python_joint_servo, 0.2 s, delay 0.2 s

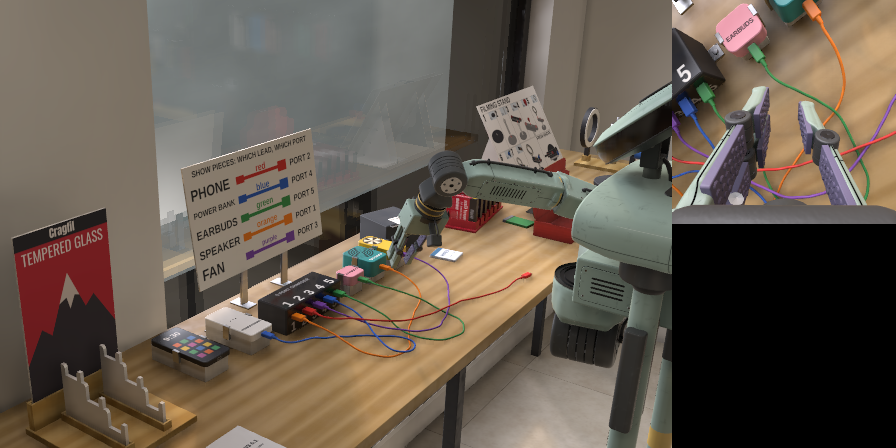R joints 79 105 -64 123 92 -89 84, 681 -113 126, 47 -12 -88, -55 -81 -18, 25. Torso joints 568. Base. Camera -202 1342 830, 55 -76 -35, -80 -59 1
arm.servo_j([1.386, 1.840, -1.109, 2.143, 1.608, -1.558, 1.467])
arm.gripper.move(0.025)
torso.move(0.568)
base.move(0.000, 0.000, 0.000)

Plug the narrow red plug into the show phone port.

arm.servo_j([1.592, 1.810, -1.083, 2.165, 1.596, -1.587, 1.567])
